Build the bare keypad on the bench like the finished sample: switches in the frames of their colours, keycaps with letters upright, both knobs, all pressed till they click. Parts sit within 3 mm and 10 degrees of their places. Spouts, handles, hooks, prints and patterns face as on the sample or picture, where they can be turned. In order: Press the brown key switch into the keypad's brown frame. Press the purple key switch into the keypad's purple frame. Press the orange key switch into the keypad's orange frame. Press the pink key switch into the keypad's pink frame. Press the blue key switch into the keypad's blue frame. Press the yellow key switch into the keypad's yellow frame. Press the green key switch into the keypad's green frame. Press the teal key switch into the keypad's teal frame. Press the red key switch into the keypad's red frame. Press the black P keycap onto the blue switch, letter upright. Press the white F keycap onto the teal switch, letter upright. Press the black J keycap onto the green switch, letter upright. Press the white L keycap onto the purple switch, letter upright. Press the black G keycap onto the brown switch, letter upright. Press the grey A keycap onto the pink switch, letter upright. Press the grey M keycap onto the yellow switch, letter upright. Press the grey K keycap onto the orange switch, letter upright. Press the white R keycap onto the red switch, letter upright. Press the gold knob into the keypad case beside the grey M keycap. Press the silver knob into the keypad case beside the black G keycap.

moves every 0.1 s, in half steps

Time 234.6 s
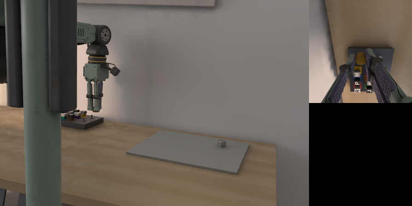C510 R450560552500600500464500407022e404497474

R481514506
hold
R500502502500498500500
hold
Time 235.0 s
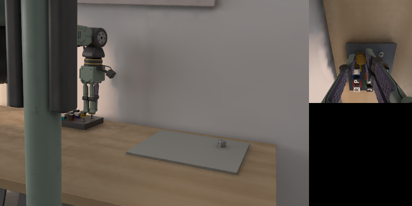C510 R446563553500600500464500407022e403498473

hold
R500504498
R498506498
R498508498
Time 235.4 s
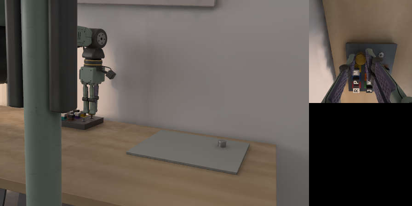C510 R446564553500600500465500406022e403499473

R500508500
R502510500
R500512500
R500512500
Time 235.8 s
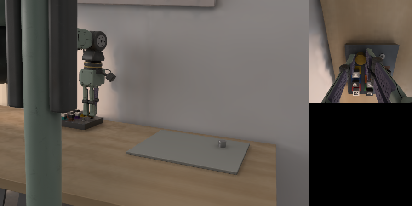C510 R446566553500600500465500406022e403500473

R500510500
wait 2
R500514500
R500520500
R500526500
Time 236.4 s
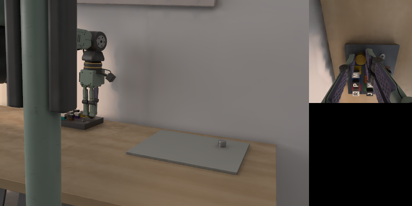C510 R446566553500600500465500406022e403500473

R500530500
R500532500
hold
hold
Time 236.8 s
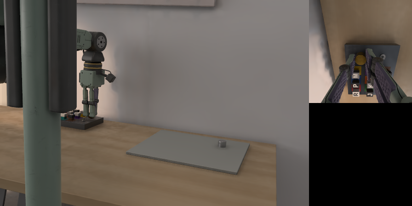C510 R446566553500600501465501406022e403500473

R500528500
R500526500
R500518500
R500510500
R500502500
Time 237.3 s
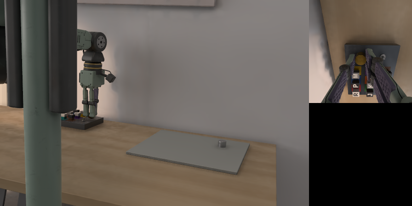C510 R446566553500600501465501406022e403500473

R500498500
R500496500
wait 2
R500496500498500500510
hold
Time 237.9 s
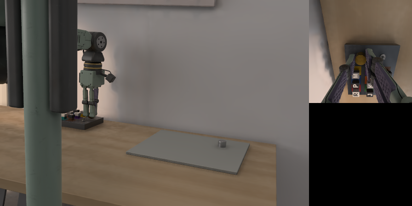C510 R446566553500600500465500406022e403500473

hold
hold
hold
hold
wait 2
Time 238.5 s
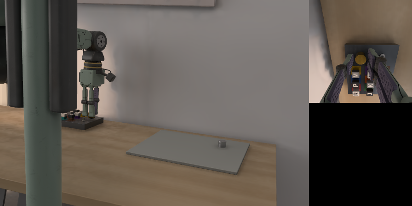C510 R446566553500600500465500406032e403500473

R500488500
R502474498
R513464494
R528468487
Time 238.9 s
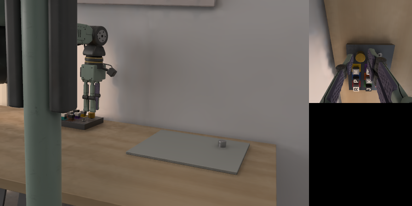C510 R447561552500600500465500406032e403498473

R554480474500502500500
R579492462
R603498448
R618500442500502500500
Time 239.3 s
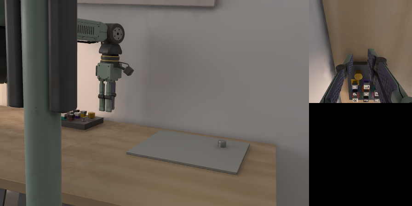C510 R465559543500600500464500407032e406495474

R623502439
R623502439
R620500440500502500500
R624500441
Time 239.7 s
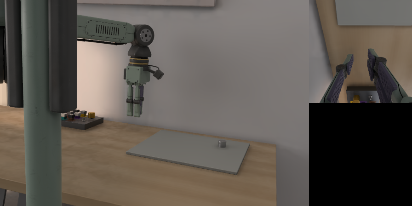C510 R490559531500600501463500407032e415494478

R627500439
R622500441498502500500
R620500440
R620500440
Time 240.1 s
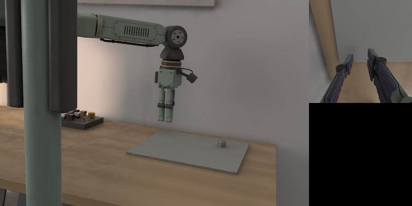C510 R512559520499600500462500408032e431493481

R625500439500502498500
R620500440
R620502440
R614506446
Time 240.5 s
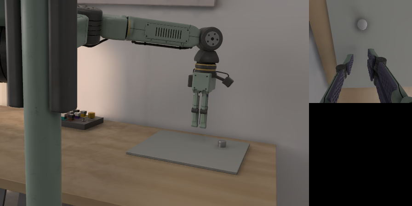C510 R541559506500600500461500408032e451494482

R594518455500502500500
R569530466
R539532481
R517526490
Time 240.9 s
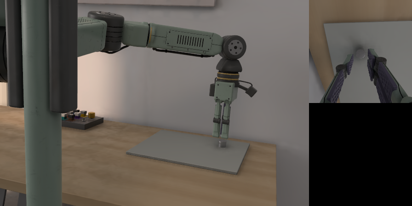C510 R553564500499600500460499408032e466497480

R504512499
hold
R500500500
hold
R500502500
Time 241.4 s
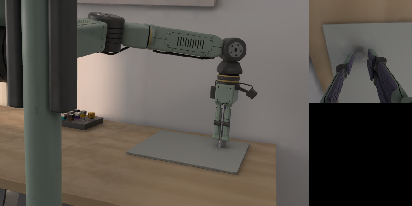C510 R553565500500600500460500408032e466498480

R500506500
R500512500
R502518500
R502520500
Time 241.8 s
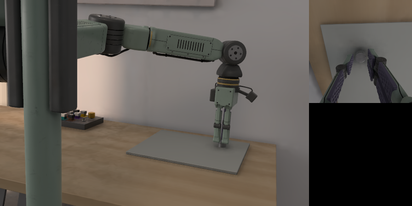C510 R554568500500600500460500408032e466499480

R500518500
R498512500
hold
hold
hold
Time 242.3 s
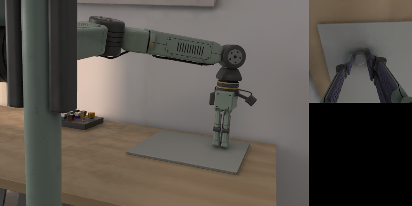C510 R553570500500600500460500408032e466500480

R502500500500500498468
hold
R500500500500500500500
hold
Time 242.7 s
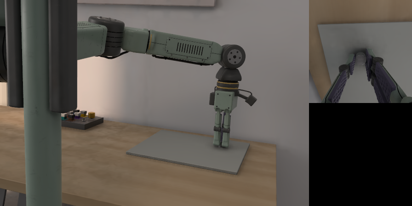C510 R554570500500600500460500408023e466500480

hold
hold
hold
hold
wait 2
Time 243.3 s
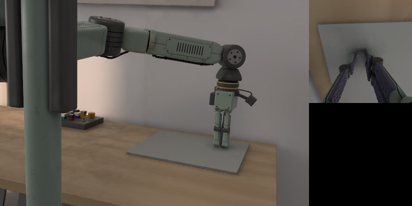C510 R554570500500600500460500408022e466500480

R500486500
R498470502
R487450504
R470444510
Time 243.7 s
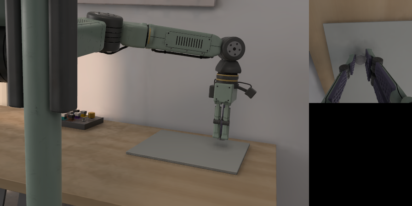C510 R553565500500600500460500408022e465497480

R443456521
R416478530
R390492541500498500500
R377498545
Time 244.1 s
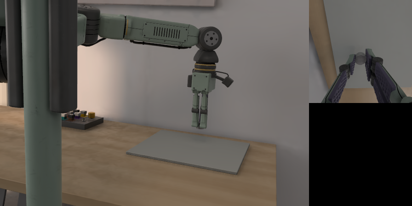C510 R534559507501600501461501408022e450493482

R371500546500498502500
R371500546498498502500
R373500547
R369500548e402506482
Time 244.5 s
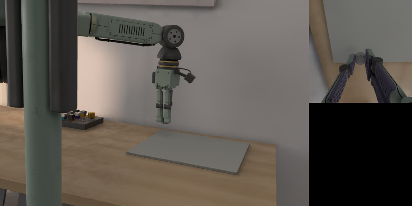C510 R507558517501600500462500408022e427492480

R373500547500498502500
R369502546
R371500546
R373500547500498500500
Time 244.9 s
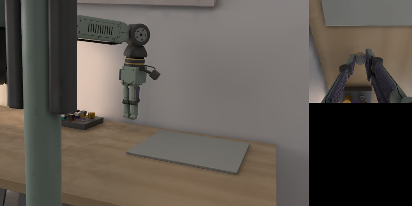C510 R481559526500600500463500407022e409493475

R375500547
R373500547
R373500547500498502500
R382504544
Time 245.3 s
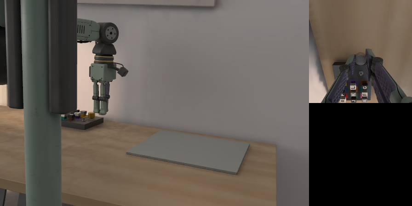C510 R455559536500600499464500407022e396494469

R401512536
R426520527
R460520515502500500500
R481516508
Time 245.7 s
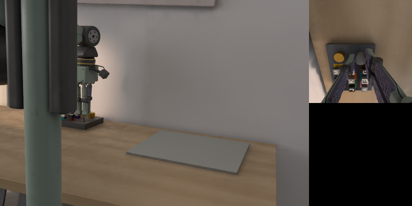C510 R441562541500600500464500407022e391497466

R496506501
R500502500
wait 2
R500502500
R500504500
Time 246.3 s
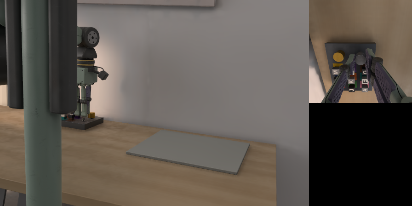C510 R441563541500600500464500407022e391497466

R500508500
R500508500
R500510500
R500514500
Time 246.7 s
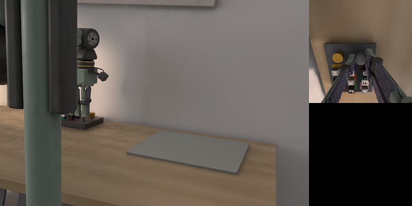C510 R441564541500600500464500407022e391498466

R500516500
R500512500
hold
hold
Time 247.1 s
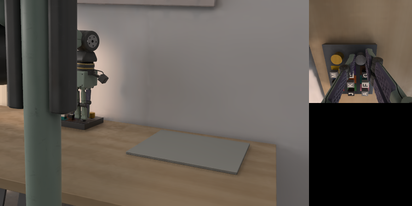C510 R441566541500600500464500407022e391498466

R500514500
R500518500
R500524500
R500530500
R500532500
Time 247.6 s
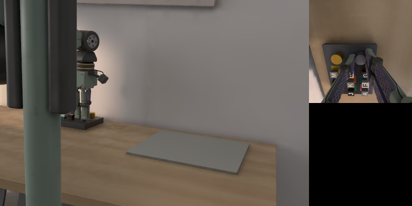C510 R441566541500600501464501407022e391499466

hold
hold
R500518500
R500510500
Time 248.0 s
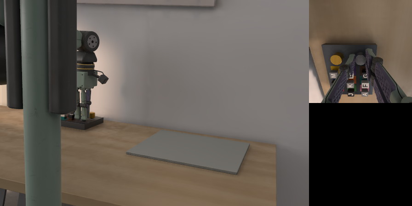C510 R441566541500600501464500407022e391499466

R500502500
R500498500
R500496500
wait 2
R500496500500498500513
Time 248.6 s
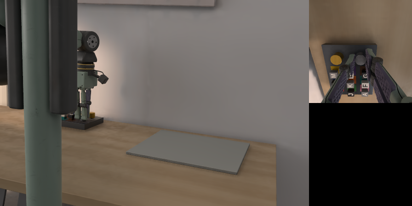C510 R441566541500600500464500407022e391498466

hold
hold
hold
hold
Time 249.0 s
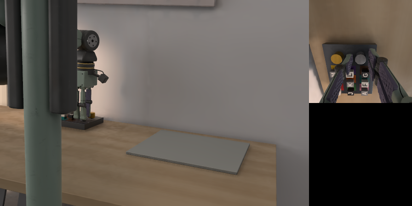C510 R441565541500600501465500406035e391498466

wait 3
R500486500
R500468498
R500448486
R500436470
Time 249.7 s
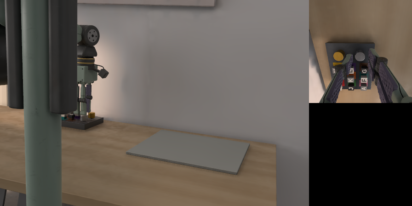C510 R441560539500600500465500406035e390495465

R499428439
R500428415
R499442409
R499458423
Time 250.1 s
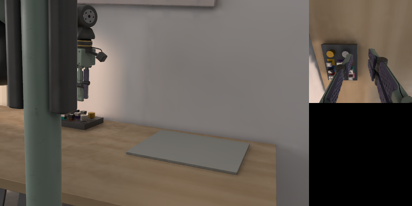C510 R441546525500600501465501406035e382486456

R500480452
R501492478
hold
hold
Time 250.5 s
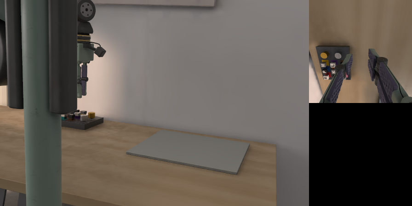C510 R441543518500600501465501406035e379484452

hold
hold
hold
hold
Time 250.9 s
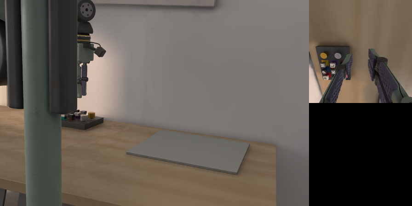C510 R441543518500600500465500406035e379484452

hold
hold
hold
hold
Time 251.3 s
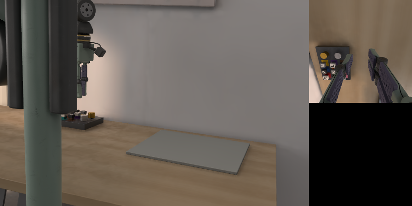C510 R441543518500600500465500406035e380484452

done
